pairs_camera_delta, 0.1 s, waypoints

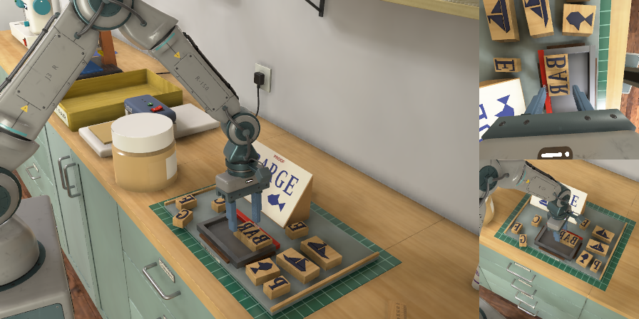R 11 137 1073, 5 92 38, -82 25 -51, 53. Base. Camera 1561, 2 -88 -47

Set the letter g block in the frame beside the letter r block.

position x=-10 y=-21 z=-7 rotation rx=+0.0 ry=-0.1 rz=+0.1 grip=+4 | base forward=+0 left=+0 turn_left=+0.0
